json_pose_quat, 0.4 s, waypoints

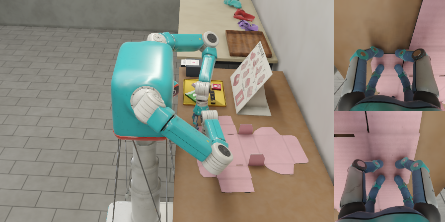R 295 -90 14, 1 0 -100, -74 67 -1, 35, tips 0 -25 122, 24 0 122, 0 23 122, -22 0 121. L 285 139 14, 1 -13 -99, 67 73 -9, 35, tips 0 24 122, 24 0 122, 0 -25 123, -24 0 123. Base. Camera 91 -1432 1174, 1 83 -56, 100 1 2
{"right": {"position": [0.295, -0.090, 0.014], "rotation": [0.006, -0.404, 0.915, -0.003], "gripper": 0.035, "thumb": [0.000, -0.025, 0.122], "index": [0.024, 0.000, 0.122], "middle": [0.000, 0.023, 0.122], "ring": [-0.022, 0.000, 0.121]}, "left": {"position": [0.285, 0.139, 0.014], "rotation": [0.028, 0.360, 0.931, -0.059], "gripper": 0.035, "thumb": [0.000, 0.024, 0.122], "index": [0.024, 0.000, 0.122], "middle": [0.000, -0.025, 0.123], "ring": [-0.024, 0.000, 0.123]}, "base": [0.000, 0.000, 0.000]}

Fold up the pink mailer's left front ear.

{"right": {"position": [0.295, -0.091, -0.001], "rotation": [0.002, -0.403, 0.915, -0.001], "gripper": 0.031, "thumb": [0.000, -0.027, 0.124], "index": [0.025, 0.000, 0.123], "middle": [0.000, 0.025, 0.123], "ring": [-0.025, 0.000, 0.123]}, "left": {"position": [0.285, 0.132, 0.008], "rotation": [0.027, 0.359, 0.930, -0.067], "gripper": 0.037, "thumb": [0.000, 0.026, 0.124], "index": [0.025, 0.000, 0.123], "ring": [-0.025, 0.000, 0.123]}}
